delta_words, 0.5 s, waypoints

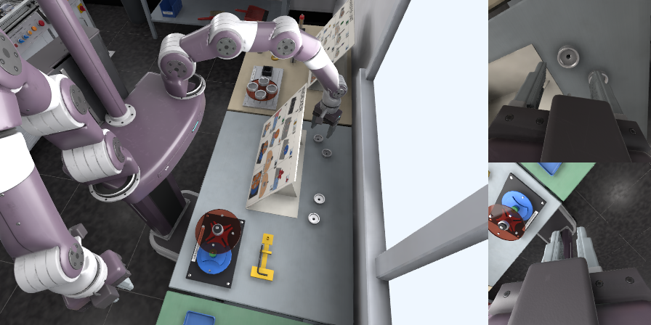R -279 605 86, 1 100 -1, -76 0 -65, 23. L 292 861 717, -1 100 -1, 71 0 -71, 66. Base. Camera 1737, -3 84 55, 100 3 0

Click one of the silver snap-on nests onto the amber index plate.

R left 1 down 1 tipaway 0 L left 2 down 13 away 1 cw 4 tipright 1 B500500500
